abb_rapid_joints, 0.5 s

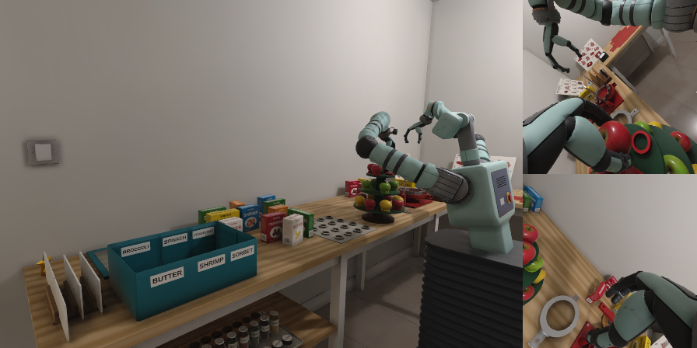R joints 126 94 -60 105 143 -124 86, 455 -301 412, 0 0 -100, 100 0 0, 51, tips 12 7 104, 18 71 105, 4 71 105. L joints 121 46 -59 89 145 -90 17, 454 -41 343, 0 1 -100, -5 100 1, 45, tips 12 -9 105, 17 -66 105, 3 -68 105. Torso joints 156. Base. Camera -305 1463 479, 75 -64 -15, -65 -76 1
T_ROB_R: MoveAbsJ [126.4,93.6,-60.1,105.4,142.7,-123.7,86.4], vmax, fine, tool0;
T_ROB_R: g_MoveTo 51.3;
T_ROB_R: Set_thumb [12.4,7.2,104.3];
T_ROB_R: Set_index [18.0,71.3,105.3];
T_ROB_R: Set_middle [3.5,70.9,105.0];
T_ROB_L: MoveAbsJ [120.6,46.4,-59.4,89.1,145.5,-90.0,16.7], vmax, fine, tool0;
T_ROB_L: g_MoveTo 45.2;
T_ROB_L: Set_thumb [12.3,-9.1,104.5];
T_ROB_L: Set_index [17.3,-66.1,104.9];
T_ROB_L: Set_middle [3.4,-67.7,105.2];
Set_torso [155.7];
Set_base [0.0,0.0,0.0];

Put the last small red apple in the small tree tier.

T_ROB_R: MoveAbsJ [126.4,93.7,-60.0,105.5,142.8,-123.6,86.4], vmax, fine, tool0;
T_ROB_R: g_MoveTo 51.5;
T_ROB_R: Set_thumb [12.5,6.4,104.3];
T_ROB_R: Set_index [17.9,71.5,105.3];
T_ROB_R: Set_middle [2.8,71.0,104.9];
T_ROB_L: MoveAbsJ [114.1,43.9,-60.0,95.4,137.3,-82.9,15.2], vmax, fine, tool0;
T_ROB_L: g_MoveTo 30.3;
T_ROB_L: Set_thumb [12.4,-21.1,103.5];
T_ROB_L: Set_index [17.0,-58.6,104.0];
T_ROB_L: Set_middle [3.7,-62.3,104.2];
Set_base [0.0,-0.1,0.0];
